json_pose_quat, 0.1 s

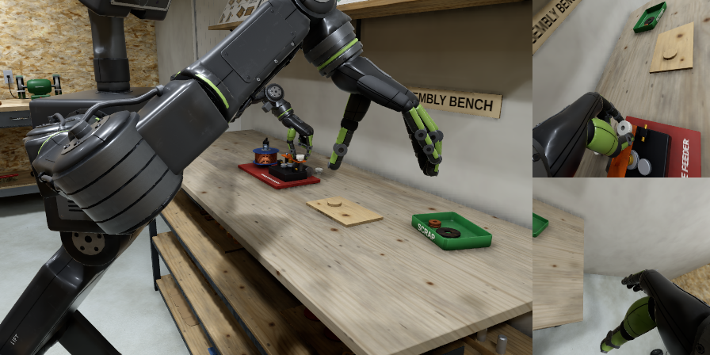R 501 -246 293, 0 0 -100, 100 0 0, 96, tips 15 -12 123, 21 106 124, 4 106 125, -13 107 122, -28 104 102. L 348 630 96, 0 0 -100, -97 24 0, 10, tips 20 -30 124, 15 -65 125, 7 -44 63, -10 -42 56, -22 -41 51. Base. Camera 428 -825 435, -13 95 -27, 99 13 -1
{"right": {"position": [0.501, -0.246, 0.293], "rotation": [0.001, -0.707, -0.707, 0.001], "gripper": 0.096, "thumb": [0.015, -0.012, 0.123], "index": [0.021, 0.106, 0.124], "middle": [0.004, 0.106, 0.125], "ring": [-0.013, 0.107, 0.122], "little": [-0.028, 0.104, 0.102]}, "left": {"position": [0.348, 0.630, 0.096], "rotation": [0.001, 0.618, -0.786, -0.002], "gripper": 0.010, "thumb": [0.020, -0.030, 0.124], "index": [0.015, -0.065, 0.125], "middle": [0.007, -0.044, 0.063], "ring": [-0.010, -0.042, 0.056], "little": [-0.022, -0.041, 0.051]}, "base": [0.000, 0.000, 0.000]}

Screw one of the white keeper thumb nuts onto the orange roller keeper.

{"right": {"position": [0.501, -0.247, 0.293]}, "left": {"position": [0.348, 0.628, 0.096], "rotation": [0.001, 0.561, -0.828, -0.002], "gripper": 0.000, "thumb": [0.019, -0.066, 0.107], "index": [0.022, -0.030, 0.108], "middle": [0.007, -0.045, 0.063], "ring": [-0.010, -0.043, 0.056], "little": [-0.021, -0.041, 0.052]}}
